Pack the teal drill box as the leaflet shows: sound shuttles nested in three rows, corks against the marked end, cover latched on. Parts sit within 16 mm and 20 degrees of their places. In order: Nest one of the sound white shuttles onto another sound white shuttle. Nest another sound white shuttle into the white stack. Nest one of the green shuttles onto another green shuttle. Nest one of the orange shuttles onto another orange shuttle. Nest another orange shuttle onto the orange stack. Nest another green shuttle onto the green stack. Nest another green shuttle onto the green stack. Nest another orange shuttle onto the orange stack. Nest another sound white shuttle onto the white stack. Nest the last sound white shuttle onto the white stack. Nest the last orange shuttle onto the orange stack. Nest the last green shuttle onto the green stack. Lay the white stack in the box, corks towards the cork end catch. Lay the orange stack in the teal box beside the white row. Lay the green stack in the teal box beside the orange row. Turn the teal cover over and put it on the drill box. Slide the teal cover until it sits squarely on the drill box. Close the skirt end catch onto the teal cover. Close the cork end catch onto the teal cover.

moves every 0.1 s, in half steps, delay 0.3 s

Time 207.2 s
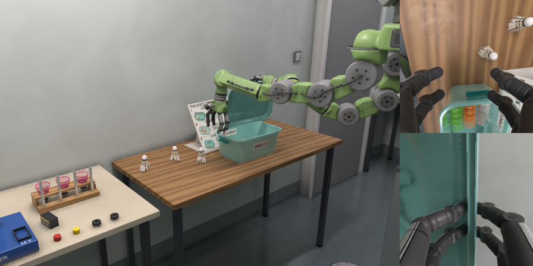C518 R566595734440518578489402514000t519496643i518509644m482509644r482496643e671618670 L515639685489598514441482578065t519541646i518459647m482460646r482540647e585582631

hold
R503506506505500506500t500509496i500479488m500477486r500512496
R498516510511500509500t500507497i500481489m500480488r500509497
R496526517516500512500t500506497i500483490m500482489r500508497
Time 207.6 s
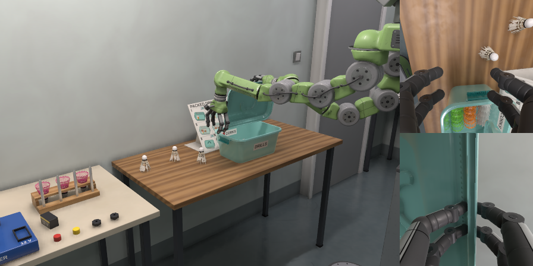C518 R566595733440518578489402514000t519496643i518509644m482508644r482496643e671618670 L515639685489598514440482578065t519541646i518459647m482460646r482540647e585582631

R496530522519500515500t500505498i500485492m500484491r500508497
R496540525522500515500t500504498i500486492m500486491
R496544522522500515500i500487493m500487492
R496548517519500515500i500488494m500488493r500508497
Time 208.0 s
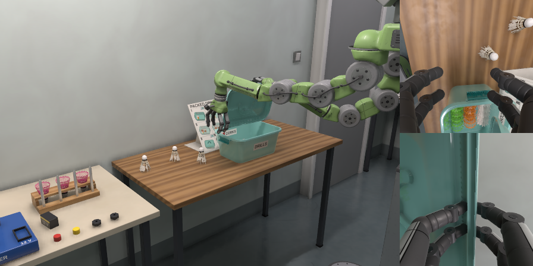C518 R565598735440509579495400507000t519496644i518509644m482508644r482495644e673621670 L515639685489598514441482578065t519541646i518459647m482460646r482540647e585582631

R501546507515498514500t500504498i500489494r500507497
R512536487511498509500t500504499m500488494
R524526470508500506500
R535524458508500506500i500490495m500489494
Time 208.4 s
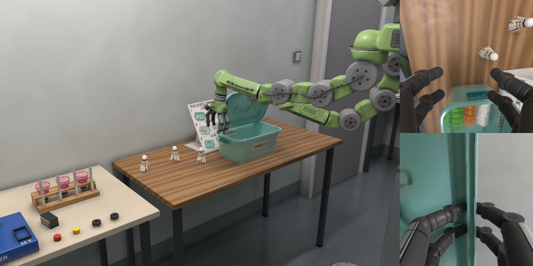C518 R563607740440491579505400493000t519495644i518508644m482508644r482495645e675626671 L515639685489598514440482578065t519541646i518459647m482460646r482540647e585582631

R541528453508500506500
R541534453508500506500i500491495r500507497
R538536455508502506500
R536542457508502506500
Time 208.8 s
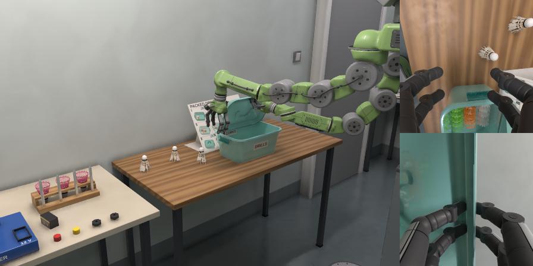C518 R567613735440483578511401487000t519494645i518508643m482508644r482494645e680631669 L515639685489598514440482578065t519541646i518459647m482460646r482540647e585582631

R536544460508500506500
R535548461508500506500t500505497i500492496m500491495
R532550464508502506500
R529554466508502506500
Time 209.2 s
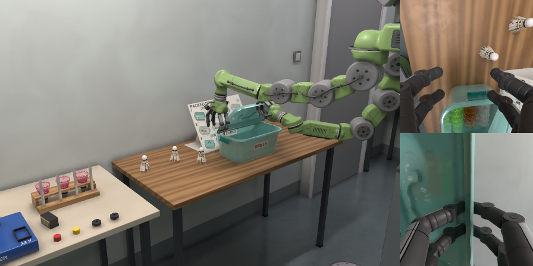C518 R574621725441476577515403481000t519494645i518508643m482508643r482494645e688635665 L515639685489598514440482578065t519541646i518459647m482460646r482540647e585582631

R526556469508500506500
R523560472508500506500t500507497i500493497m500492496
R520560474508500506500
R518560478508500506500
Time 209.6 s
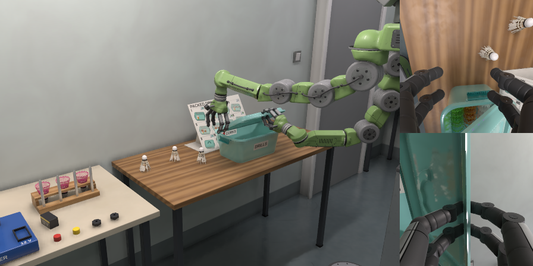C518 R581632717442470576519405476000t519493645i518508643m482507643r482493645e693638663 L515639685489598514440482578065t519541646i518459647m482460646r482540647e585582631

R515558484505500506500m500493497r500510495
R511552488504500504500
R509544489503500503500i500493498r500511495
R507534493503500503500
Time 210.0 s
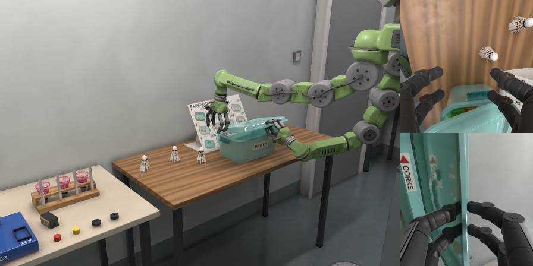C518 R585645712443462573523407470000t519492646i518508643m482507643r482492646e692638662 L515639685489598514440482578065t519541646i518459647m482460646r482540647e585582631

R507522496t500508496i500495498m500495498r500509496
R504510499t500503499i500498500m500498500r500503499
R503504497t500500499i500501500m500501500r500500499
Rt500500499r500499499
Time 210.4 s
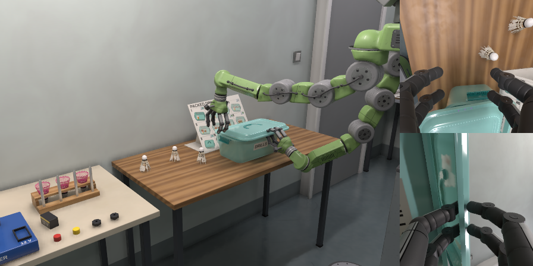C518 R587654710444457571526410467002t519490646i518508643m482508643r482491646e685637662 L515639685489598514440482578065t519541646i518459647m482460646r482540647e585582631

Rt500499499i500502500m500503500r500499499
Rt500499499i500503500m500503500r500498499
Rt500493500i500508501m500507501r500493500
Rt500488500i500514503m500512503r500489500
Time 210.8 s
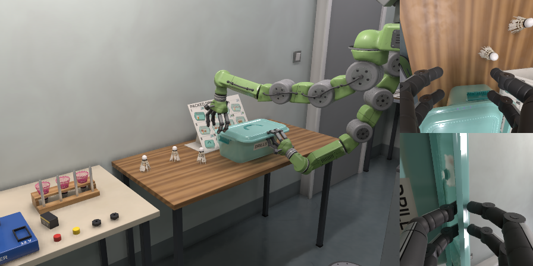C518 R587656709445457572526410467005t519488647i518509643m482509643r482489647e684637662 L515639685489598514440482578065t519541646i518459647m482460646r482540647e585582631

Rt500488500m500511503
Rt500494500i500507502
Rt500498500i500504501m500505501r500495500
R503502500t500494500i500508501m500509501r500491500
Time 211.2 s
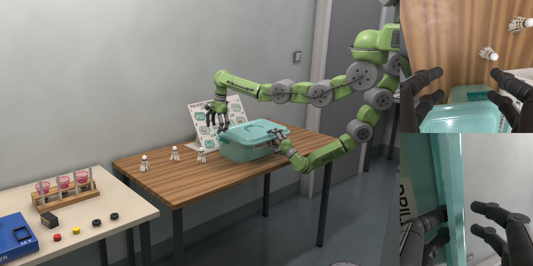C518 R587656709445458572526409467019t519481646i518516644m482515644r482483646e684637662 L515639685489598514440482578065t519541646i518459647m482460646r482540647e585582631

R503506500t500492501i500510501m500510501r500490501
Rt500493500
R506502497t500497500m500505500r500496500
R518504481
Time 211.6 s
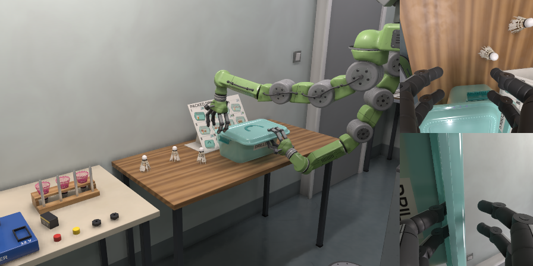C518 R587656709445458572526409467036t519474646i518525646m482525646r482475646e684637662 L515639685489598514440482578065t519541646i518459647m482460646r482540647e585582631

R532506464
R541498450495500494500
R544482447487502488500
R536464457478502485500
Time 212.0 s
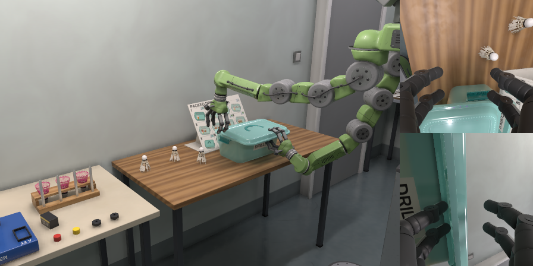C518 R588657708445458572526409467050t519467646i518533647m482533646r482468647e685637661 L515639685489598514440482578065t519541646i518459647m482460646r482540647e585582631

R527448470476500482500
R518444478476500482500
R515448481477500483500
R512454484480500483500
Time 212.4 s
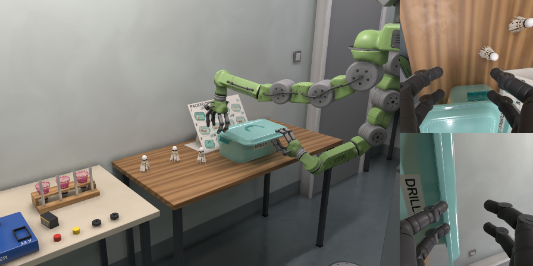C518 R596655698442469576518405476050t519467646i518533647m482533646r482467646e701640660 L515639685489598514440482578065t519541646i518459647m482460646r482540647e584582631

R511462488482500486500
R509472492486500491500
R507478493492500494500
hold
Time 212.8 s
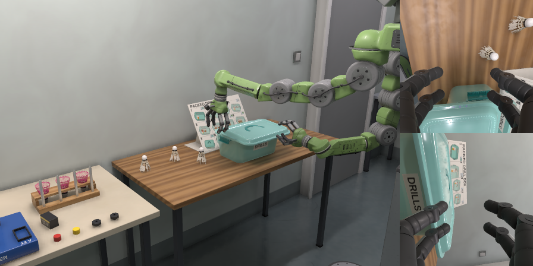C518 R599645694439491579505400493050t519467646i518533647m482533646r482467646e712640661 L515639685489598514440483578065t519541646i518459647m482460646r482540647e584581631

hold
R503500500500500500500
hold
hold
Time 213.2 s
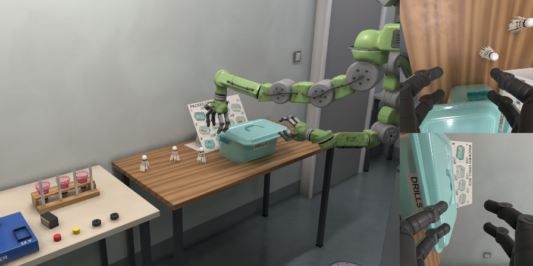C518 R600641692439500579500400500050t519467646i518533647m482533646r482467646e713639661 L515639685489598514440482578065t519541646i518459647m482460646r482540647e584582631

Lm500499500r500501500
Lt500505501i500495501m500495501r500505501
R501498499 Lt500516503i500484503m500484503r500516503
Lt500526501i500474501m500474501r500526501
Lt500524500i500473499m500473499r500527499
Lt500515498
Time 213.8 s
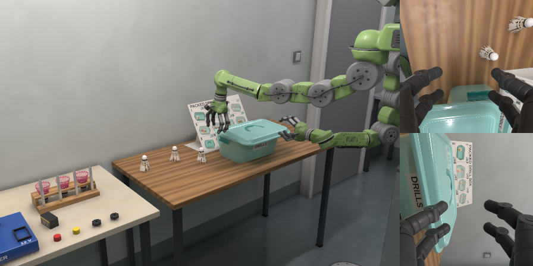C518 R600641693439500579500400500050t519467646i518533647m482533646r482467646e713639661 L515639685489598514440482578071t519544647i518457647m482457647r482543647e584582631

Lt500510498i500491498m500491498r500509498
hold
Lt500502499
hold
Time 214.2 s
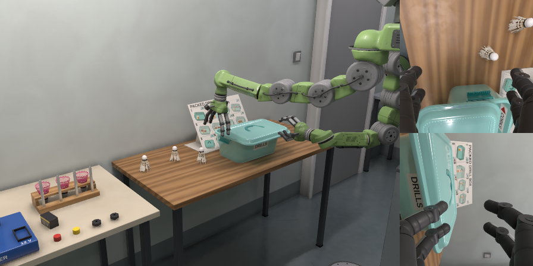C518 R600641692439500579500400500050t519467646i518533647m482533646r482467646e713639661 L515639685489598514440482578126t519571648i518428647m482428647r482572647e584582631

Rt500494502i500506502m500506502r500494502
Rt500481503i500519503m500519503r500481503
Rt500469502i500532501m500531502r500468502
Rt500467498i500534498m500533498r500467498
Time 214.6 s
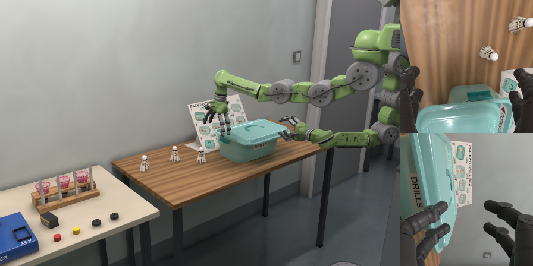C518 R600641692439500579500400500050t519467647i518533647m482533646r482467646e713639661 L515639685489598514440482578126t519574646i518426647m482426647r482574647e584582631

Rm500523497r500476497
Rt500489497r500488497
hold
hold
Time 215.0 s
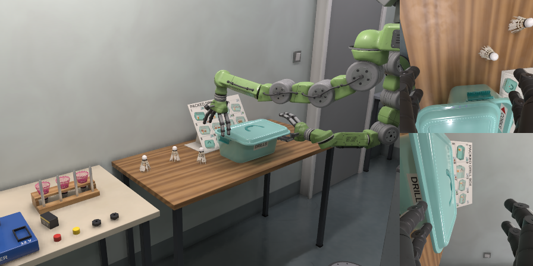C518 R600641692439500579500400500119t519432648i518567648m482566649r482434649e713639661 L515639685489598514440482578126t519574646i518426647m482426647r482574647e584582631

hold
R499496501504502483500t500506501i500498500m500498500r500503500 L507496472t500496500i500503500m500503500r500497500
R494492503509504462500t500514501i500492500m500492500r500509500 L509494444499498501500t500491500i500508500m500509500r500492500
R490488501513506448500i500489500m500489500r500512500 L512496420499496501500t500488500i500511500m500512500r500488500
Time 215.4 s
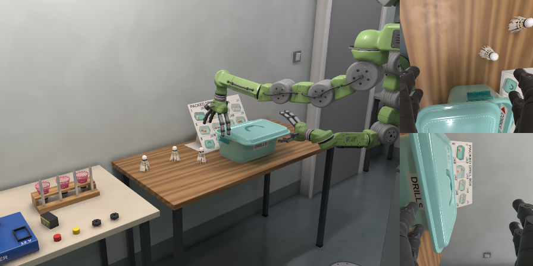C518 R600641692439500579500400500126t519426646i518573647m482573647r482426647e713639661 L515639685489598514440482578126t519574646i518426647m482426647r482574647e584582631

R487486501515508439500t500509499i500490499m500490499r500511499 L512494409497496500500t500489500i500511500m500511500r500489500
R484486503517510432500t500505499i500490499m500490499r500511499 L514494399497496500500t500492500i500511500m500511500r500489500
R483486505517508429500t500504500i500489500m500489500r500512500 L513494395497496500500t500494500i500511500m500511500r500489500
R483486505514500426500t500505500i500488500m500488500r500513500 L515494393494496500500t500496500i500511500m500511500r500489500
